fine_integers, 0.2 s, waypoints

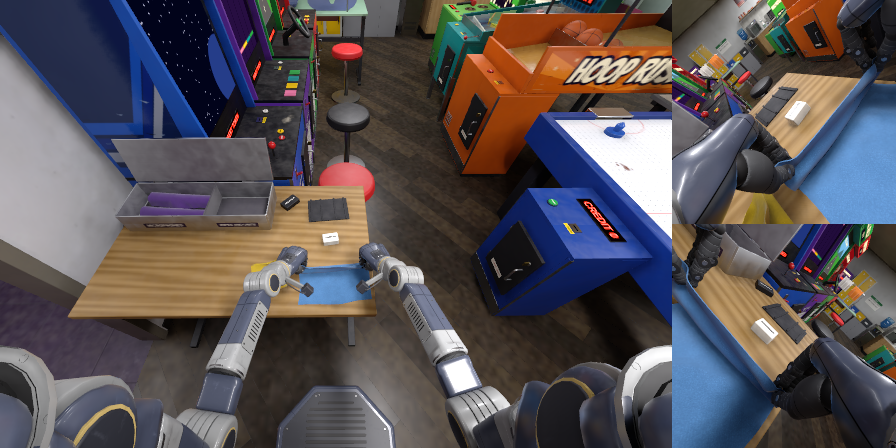R 535 -95 70, 22 10 -97, 88 40 24, 0, tips 15 37 125, 22 49 125, 5 47 126, -12 47 122, -28 49 110. L 516 108 79, 21 -8 -97, -91 33 -23, 0, tips 15 -42 124, 17 -53 126, 4 -47 125, -12 -47 122, -27 -60 109. Base. Head 0 52. Camera 108 0 835, 61 0 -79, 0 -100 0
53453,-9534,7008,16252,25087,3075,0,1481,3697,12519,2221,4888,12519,474,4723,12579,-1243,4743,12203,-2763,4937,10955,51646,10815,7947,-17201,24596,-2905,0,1452,-4165,12400,1722,-5264,12603,414,-4712,12548,-1245,-4692,12176,-2745,-6005,10851,0,0,0,-7,9081

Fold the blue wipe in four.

52047,-9575,6457,15893,24766,3958,0,1793,6662,11245,1952,3300,11814,501,3994,12164,-1244,4737,12204,-2754,4934,10955,49963,10797,7366,-16883,24131,-3810,0,1816,-6574,11293,1917,-3608,11945,480,-4007,12163,-1253,-4772,12183,-2738,-6063,10891,4,1,-2,-10,9081
